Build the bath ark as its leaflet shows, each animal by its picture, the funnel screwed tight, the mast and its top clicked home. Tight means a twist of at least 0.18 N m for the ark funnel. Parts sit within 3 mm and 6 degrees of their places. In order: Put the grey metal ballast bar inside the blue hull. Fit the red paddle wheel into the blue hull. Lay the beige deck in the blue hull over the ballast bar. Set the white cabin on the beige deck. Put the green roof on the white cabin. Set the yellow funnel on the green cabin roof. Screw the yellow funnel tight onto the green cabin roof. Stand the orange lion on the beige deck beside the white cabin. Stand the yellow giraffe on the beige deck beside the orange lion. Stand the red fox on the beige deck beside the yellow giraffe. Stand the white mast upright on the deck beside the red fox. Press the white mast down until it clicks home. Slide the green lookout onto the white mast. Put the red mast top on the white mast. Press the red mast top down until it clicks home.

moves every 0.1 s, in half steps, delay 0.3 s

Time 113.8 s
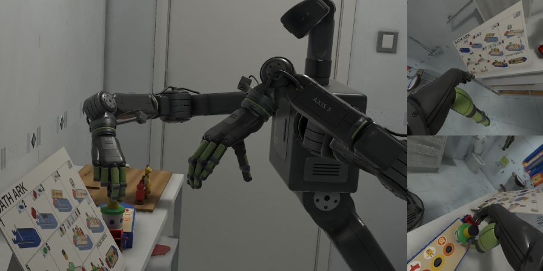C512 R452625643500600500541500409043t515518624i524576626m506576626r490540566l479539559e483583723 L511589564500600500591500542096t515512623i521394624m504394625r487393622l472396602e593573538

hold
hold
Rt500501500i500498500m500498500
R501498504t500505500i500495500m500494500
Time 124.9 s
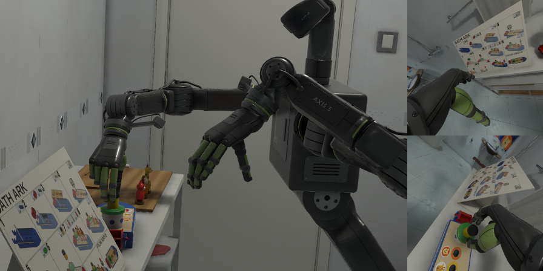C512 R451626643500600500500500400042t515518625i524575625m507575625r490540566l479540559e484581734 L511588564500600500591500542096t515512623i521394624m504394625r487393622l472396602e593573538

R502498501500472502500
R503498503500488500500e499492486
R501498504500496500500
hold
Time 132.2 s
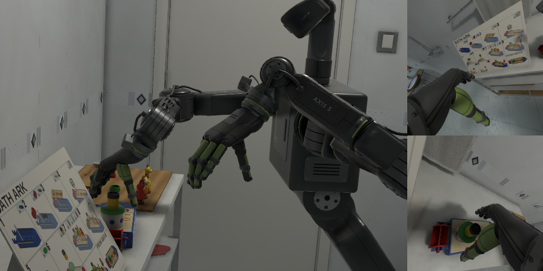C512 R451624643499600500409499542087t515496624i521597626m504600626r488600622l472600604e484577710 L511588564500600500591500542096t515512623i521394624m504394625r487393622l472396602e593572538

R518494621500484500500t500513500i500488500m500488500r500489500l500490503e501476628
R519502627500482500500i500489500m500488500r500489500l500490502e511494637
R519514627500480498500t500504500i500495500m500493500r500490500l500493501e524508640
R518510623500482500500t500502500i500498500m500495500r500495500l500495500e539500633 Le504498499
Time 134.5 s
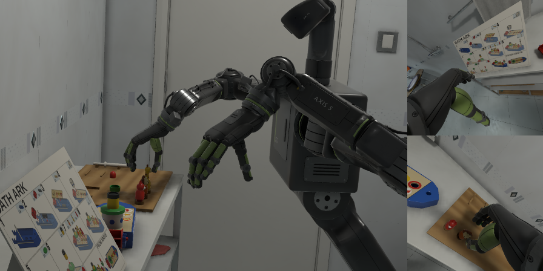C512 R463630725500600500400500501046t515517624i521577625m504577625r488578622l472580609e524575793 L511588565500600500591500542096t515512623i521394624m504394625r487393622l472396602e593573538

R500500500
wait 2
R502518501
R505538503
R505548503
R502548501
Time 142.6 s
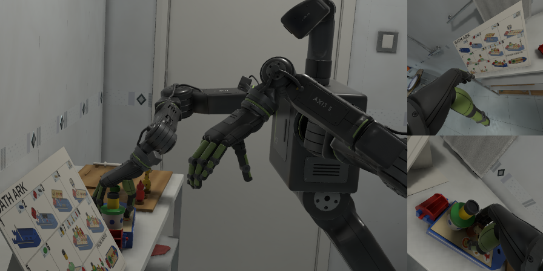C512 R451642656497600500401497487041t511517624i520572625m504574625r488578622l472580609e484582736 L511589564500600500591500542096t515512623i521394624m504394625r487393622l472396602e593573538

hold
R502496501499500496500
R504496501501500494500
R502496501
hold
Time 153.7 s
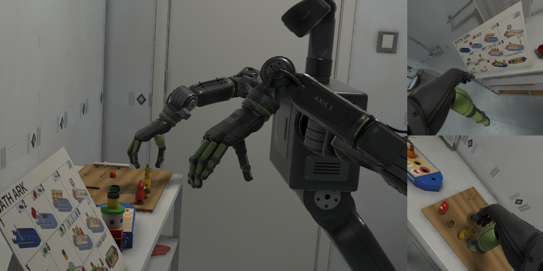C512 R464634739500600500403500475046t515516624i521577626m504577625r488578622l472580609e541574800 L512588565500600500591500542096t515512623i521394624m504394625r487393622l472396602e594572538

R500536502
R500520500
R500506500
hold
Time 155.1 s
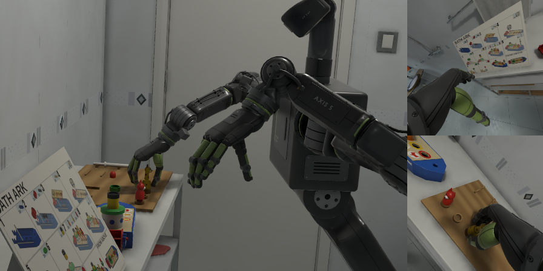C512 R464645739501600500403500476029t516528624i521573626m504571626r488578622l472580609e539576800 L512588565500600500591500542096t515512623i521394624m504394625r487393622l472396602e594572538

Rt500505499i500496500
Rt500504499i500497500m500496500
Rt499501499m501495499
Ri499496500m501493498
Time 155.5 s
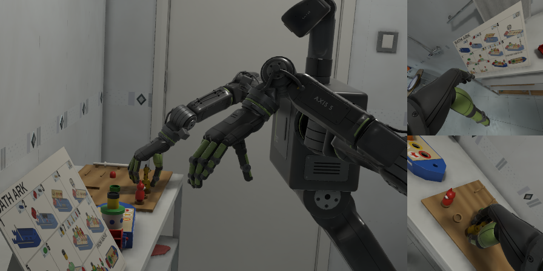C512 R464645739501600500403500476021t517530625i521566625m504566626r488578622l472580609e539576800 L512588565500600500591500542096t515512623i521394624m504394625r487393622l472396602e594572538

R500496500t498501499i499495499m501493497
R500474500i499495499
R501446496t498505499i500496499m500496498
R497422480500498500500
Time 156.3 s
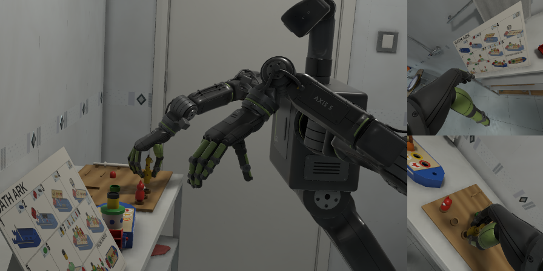C512 R464633736500600500403500475020t515526625i521561625m504562625r488578622l472580609e537574799 L512588565500600500591500542096t515512623i521394624m504394625r487393622l472396602e594572538

R478488386500494502500e396474439 Le500502500
R478496386500494502500e400472430
R478496386500492502500e407486422
R482500387500492500500e416496418
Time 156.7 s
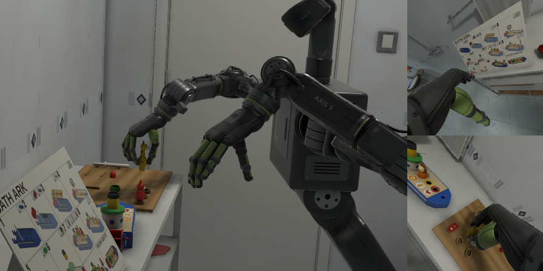C512 R460623716500600500404500471020t514527625i521561625m504562625r488578622l472580609e517571789 L512588565500600500591500542096t515512623i521394624m504394625r487393622l472396602e594572538

R482496387499494502500 Le500496502
R482504387499494502500
R481510391498494500500
R483530407498494500500
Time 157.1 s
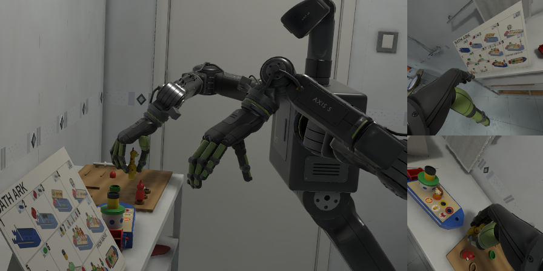C512 R456623691499600501406500466020t514527625i521561625m504562625r488578622l472580609e499569771 L511589564500600500591500542096t515512623i521394624m504394625r487393622l472396602e593573538

R488542427
R494548458500498502500
R498542484
R501524498
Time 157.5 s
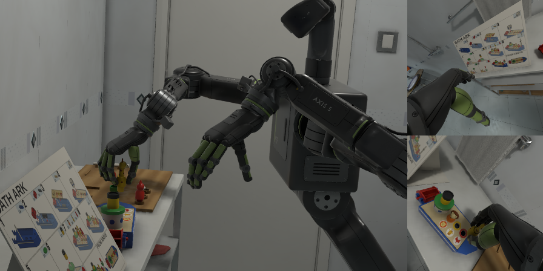C512 R452628668499600500407499462020t514527625i521561625m504562625r488578622l472580609e488573753 L511589564500600500591500542096t515512623i521394624m504394625r487393622l472396602e593573538

hold
R503500503
hold
hold
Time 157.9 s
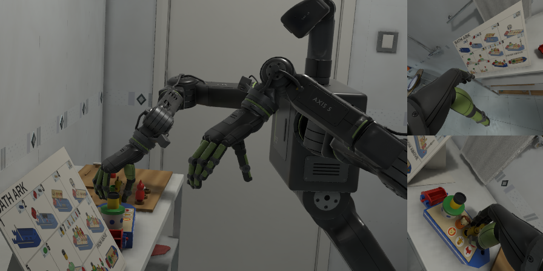C512 R451635664498600501408499462020t514527625i521561625m504562625r488578622l472580609e487576750 L511588565500600500591500542096t515512623i521394624m504394625r487393622l472396602e593573538

hold
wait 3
R503496503
hold
hold
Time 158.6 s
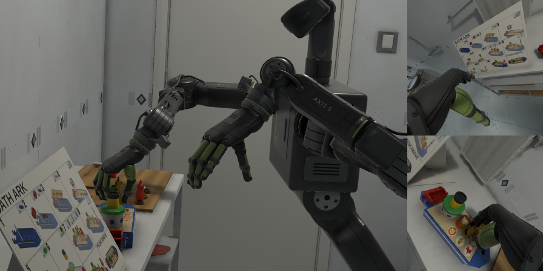C512 R451635664498600501408499462020t514527625i521561625m504562625r488578622l472580609e487577750 L511589564500600500591500542096t515512623i521394624m504394625r487393622l472396602e593573538

hold
R496504501495504497500
R492508500492508494500
R494506501494506493500
R498502500
hold
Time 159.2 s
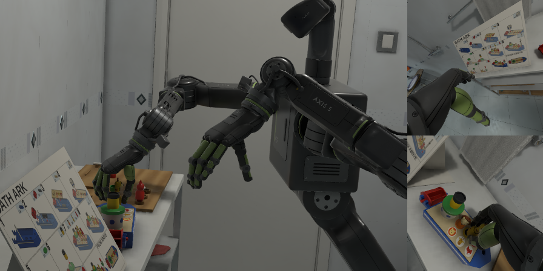C512 R450636664500600498407500464020t514527625i521561625m504562625r488578622l472580609e487578750 L511589564500600500591500542096t515512623i521394624m504394625r487393622l472396602e593573538

hold
hold
R502506501498502500500
R502514501496504501500
R502522501e500508498
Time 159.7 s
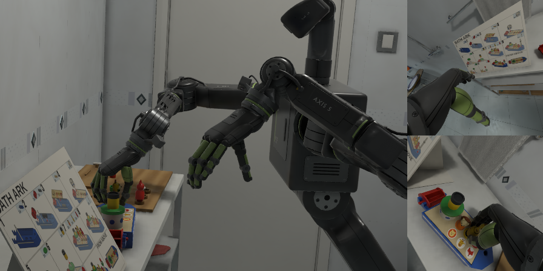C512 R450637664502600497406501465020t514527625i521561625m504562625r488578622l472580609e487578750 L511589564500600500591500542096t515512623i521394624m504394625r487393622l472396602e593573538

R502522501499500502500
R502514501
hold
hold
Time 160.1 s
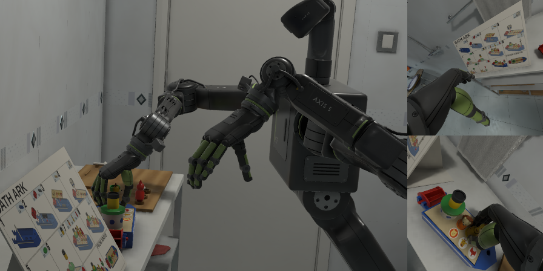C512 R450641664501600495406500467020t514527625i521561625m504562625r488578622l472580609e487580750 L511589564500600500591500542096t515512623i521394624m504394625r487393622l472396602e593573538

R500500502
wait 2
Rt498491500i500503500m500504500
Rt498490500i499503500
Rt498488500i499503500
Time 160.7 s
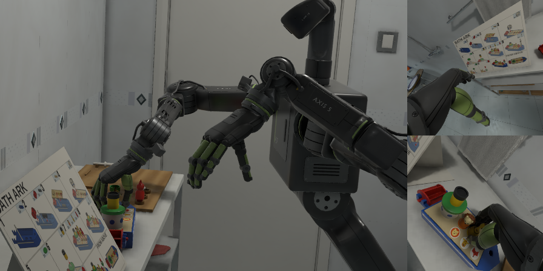C512 R450642664501600495406499466020t514527625i521561625m504562625r488578622l472580609e487581750 L511588564500600500591500542096t515512623i521394624m504394625r487393622l472396602e593573538

Rt499493499i499503499m500504499
Rt499494499i500503500m500504500
Rt500501499i501504500m500505500
Rt500504500i501506501m500506501
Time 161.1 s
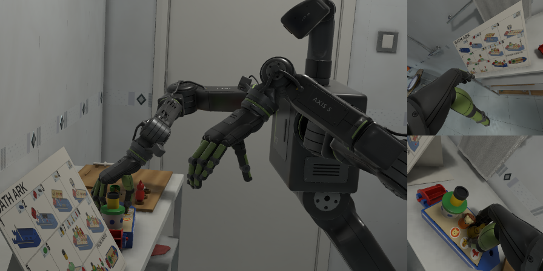C512 R450642664501600495406499466034t512516625i520564625m504566625r488578622l472580609e487581750 L511589564500600500591500542096t515512623i521394624m504394625r487393622l472396602e593573538

Rm500506501
Rt500503500i500505500
Rt500502500i500505500
hold
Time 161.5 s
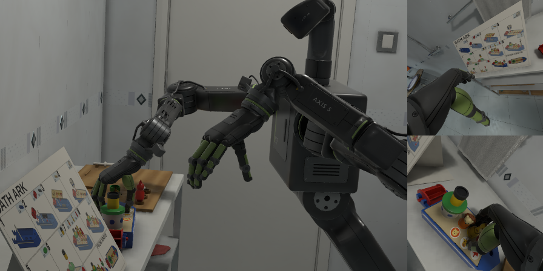C512 R450642664501600495406499466040t512516624i521570625m504572625r488578622l472580609e487581750 L511589564500600500591500542096t515512623i521394624m504394625r487393622l472396602e593573538

hold
R502470501t503498500i500503500m500502500
R502440501
R502414501m500502500
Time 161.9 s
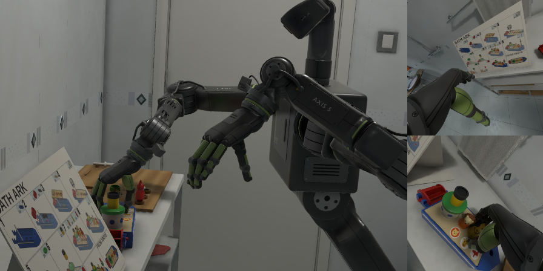C512 R450642664501600495406499466041t512519624i521575625m504575625r488578622l472580609e487581750 L511589564500600500591500542096t515512623i521394624m504394625r487393622l472396602e593573538

R504406509500502500500e502448508
R513428544502518500500e512456530
R523462583502534500500e523470550
R529494608502544500500
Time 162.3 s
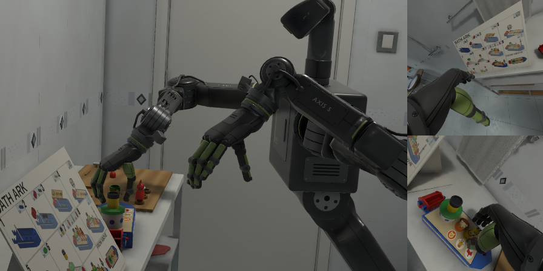C512 R450629664501600495406499467046t515517624i521578625m504577625r488578622l472580609e488573751 L511589564500600500591500542096t515512623i521394624m504394625r487393622l472396602e593573538

R528506615504546499500
R528514615504548499500
R530518612503548497500
R527520602503544497500e538502552
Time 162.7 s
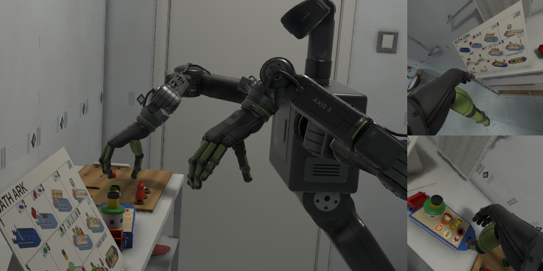C512 R455622684499600497400499496046t515517624i521578625m504577625r488578622l472580609e494569764 L511588565500600500591500542096t515512623i521394624m504394625r487393622l472396602e593573538

R525522591504538499500 Le504494501
R518524566504528499500
R511524543502516500500
R505520521501508498500
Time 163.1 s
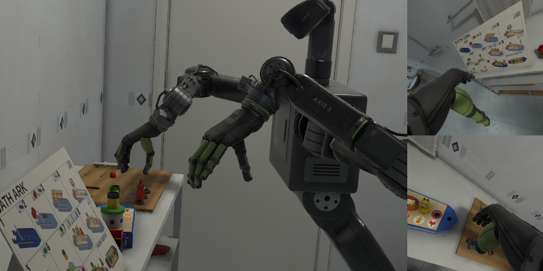C512 R460626706500600499404500528046t515517624i521578625m504577625r488578622l472580609e502570775 L511589564500600500591500542096t515512623i521394624m504394625r487393622l472396602e593573538

R502506508
hold
hold
hold
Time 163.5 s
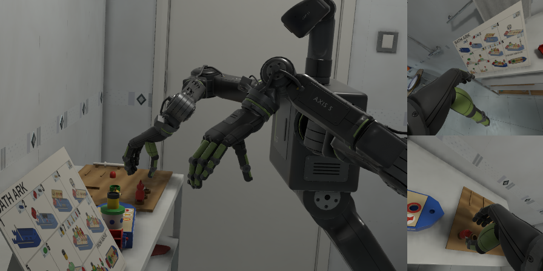C512 R462630712500600500406500535046t515517624i521578625m504577625r488578622l472580609e504572778 L511589565500600500591500542096t515512623i521394624m504394625r487393622l472396602e593573538

hold
hold
hold
R500500500
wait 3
R501518504
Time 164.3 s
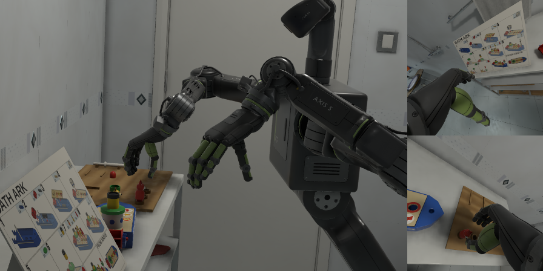C512 R462630712500600500406500535046t515517624i521578625m504577625r488578622l472580609e504572777 L511588565500600500591500542096t515512623i521394624m504394625r487393622l472396602e593573538

R501538506
R501548506
R500548502499500502500
R500544500
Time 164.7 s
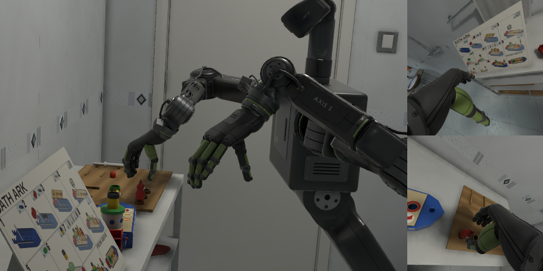C512 R462634712501600500406500535046t515517624i521578625m504577625r488578622l472580609e504574777 L511588564500600500591500542096t515512623i521394624m504394625r487393622l472396602e593573538

R502536500
R502520501
hold
hold
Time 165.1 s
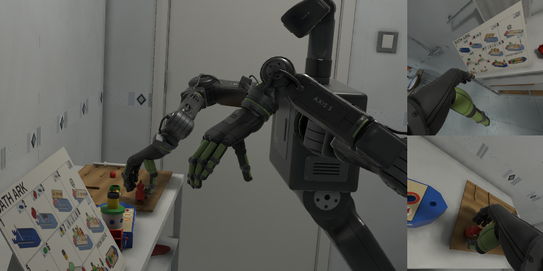C512 R462645712500600500406500535046t515517624i521578625m504577625r488578622l472580609e503579777 L511588565500600500591500542096t515512623i521394624m504394625r487393622l472396602e593573538

R500498502
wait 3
Rt501509501i501497501m500496501
hold
Rt501509501i501497501
Rt501507500i500495500m500495500
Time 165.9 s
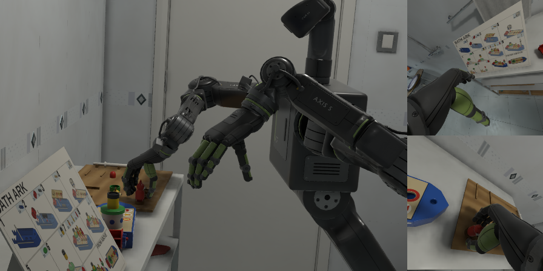C512 R462645712500600500406500535044t515518624i521577626m504577626r488578622l472580609e504580777 L511588565500600500591500542096t515512623i521394624m504394625r487393622l472396602e593573538

Ri500494500m500495500
Ri500494500m500495500
Ri500494499m500494499
Ri499494499m500494499
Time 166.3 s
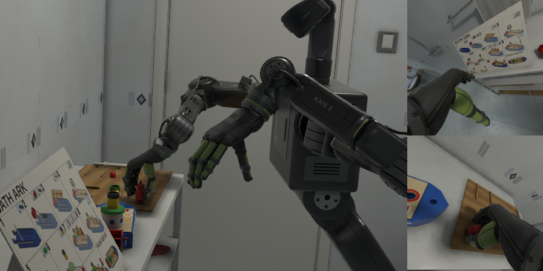C512 R462645712500600500406500535028t517528625i522571626m504570626r488578622l472580609e504580777 L511588565500600500591500542096t515512623i521394624m504394625r487393622l472396602e593573538

Rm500496499
Rt499502499m500497499
Ri500498500m500496499
Ri500497500m500495499
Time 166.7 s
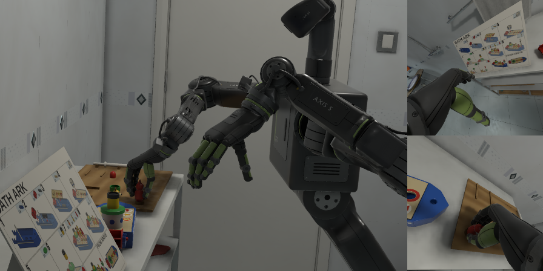C512 R462645712500600500406500535021t517529625i521565626m504565626r488578622l472580609e504580777 L511588565500600500591500542096t515512623i521394624m504394625r487393622l472396602e593573538

R500494500t499504499
R499472496t499506498i500497499m500495498
R496450484t499508498i501500499m500496498
R488450450500496500500
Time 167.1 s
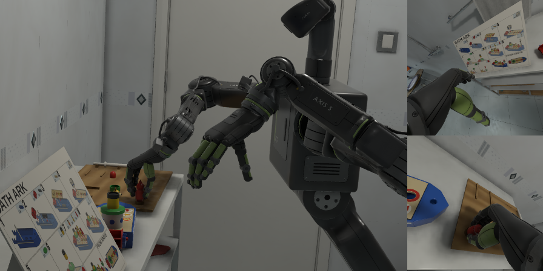C512 R461645712500600500406500535020t516528625i521563626m504563626r488578622l472580609e503580777 L511588565500600500591500542096t515512623i521394624m504394625r487393622l472396602e593573538

R477464415502490500500e446484431
R469476392502488500500e437484411 Le498502500
R466480387500488500500t498502501i498500501m501500500e443488403
R470488394500490500500t498503500i498498500
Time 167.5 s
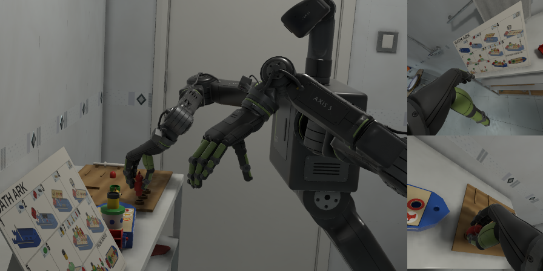C512 R459636702500600500405500532019t516529624i522564625m503563625r488578622l472580609e497576769 L512588565500600500591500542096t515512623i521394624m504394625r487393622l472396602e594572538

R473488408499490502500t498505500i498497500m502500499
R482502434499492502500t499506499m501498499
R488512462i500497499m500496498
R496510483500498500500t499503499i501497499m499494498
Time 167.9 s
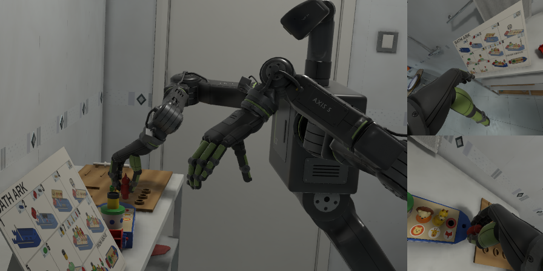C512 R452633681500600501403499525021t515529625i520564626m504565626r488578622l472580609e487575749 L511589564500600500591500542096t515512623i521394624m504394625r487393622l472396602e593573538

R499504496
hold
Rt500504498i501502500m500499500
R502498501t500503498i501503500m500500501
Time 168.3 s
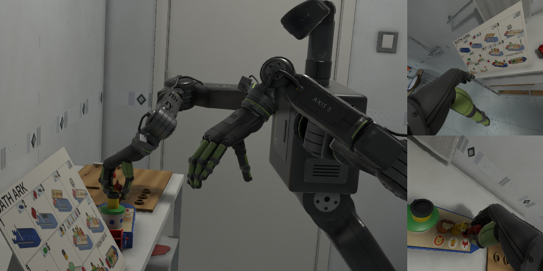C512 R450635673499600501402499522020t514528625i521563625m504564625r488578622l472580609e485577743 L511588564500600500591500542096t515512623i521394624m504394625r487393622l472396602e593573538

Ri501504500
Rt501505498i500501500m500498500
Rt501508499i499499500m500496499
R502498501499500502500t501510498m501494497
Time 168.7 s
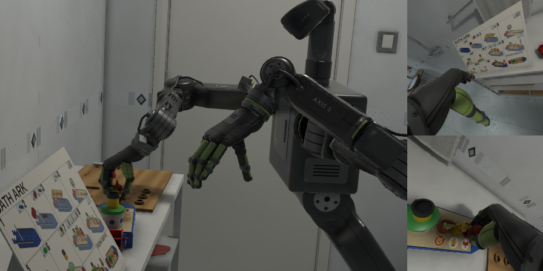C512 R450635673499600501402499522021t514529624i522565625m504565626r488578622l472580609e485577743 L511589564500600500591500542096t515512623i521394624m504394625r487393622l472396602e593573538

R502500501500502508500
R502504501500506516500t499499501i500498500m500497498
R502506500500506518500i500496500m500495498
R502504500501504514500i500496500m500493498
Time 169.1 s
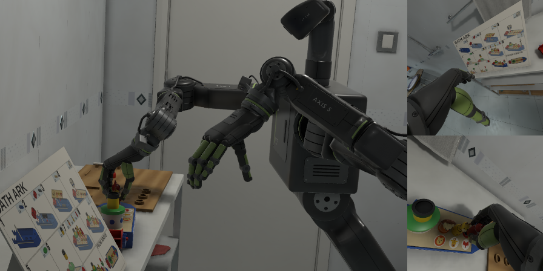C512 R450635673497600501403497523019t515531624i521565625m504566626r488578622l472580609e485577743 L511589564500600500591500542096t515512623i521394624m504394625r487393622l472396602e593573538

R502500500502502508500t499503500m500493498
R502500501501502504500t500506499i500499499
Rt500506499i500501500
hold
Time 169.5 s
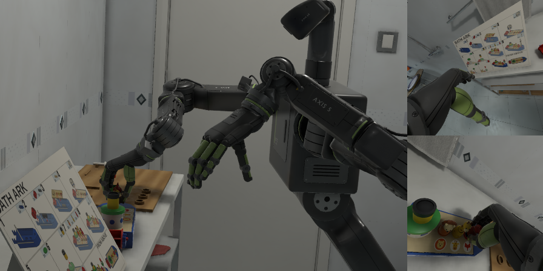C512 R449636672487599502404487525020t514527625i521562626m504563625r488578622l472580609e485578741 L511589564500600500591500542096t515512623i521394624m504394625r487393622l472396602e593573538

hold
R497496505492498494500e503494514
R494496508485496487500
R494498510482494486500
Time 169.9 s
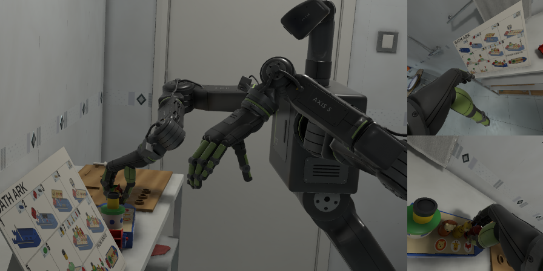C512 R449637672486599502404486526020t514527625i521562626m504562625r488578622l472580609e485579741 L511589564500600500591500542096t515512623i521394624m504394625r487393622l472396602e593573538

R498502509486496487500
R499498504492498492500
hold
R500496502498500500500
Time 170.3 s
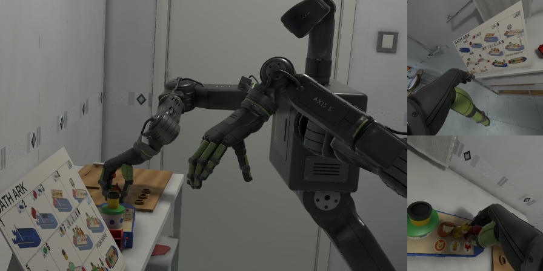C512 R449637673496600491403498524020t514527625i521563626m504562625r488578622l472580609e487579748 L511589565500600500591500542096t515512623i521394624m504394625r487393622l472396602e593573538

hold
hold
hold
R504506501500498498500
